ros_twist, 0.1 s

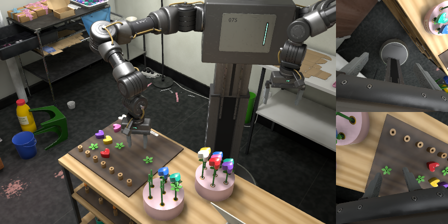R 468 -425 148, 0 0 -100, 0 -100 0, 51. L 365 130 320, 0 0 -100, 0 -100 0, 110. Camera 1430 -232 1043, -80 -6 -60, -7 100 0

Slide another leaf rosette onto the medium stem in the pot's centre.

right_twist: {linear: {x: -0.200, y: -0.176, z: -0.076}, angular: {x: -0.07, y: -0.03, z: -0.11}}
right_gripper: {position: 0.051}
left_twist: {linear: {x: 0.000, y: 0.000, z: 0.000}, angular: {x: 0.00, y: 0.00, z: 0.00}}
left_gripper: {position: 0.110}
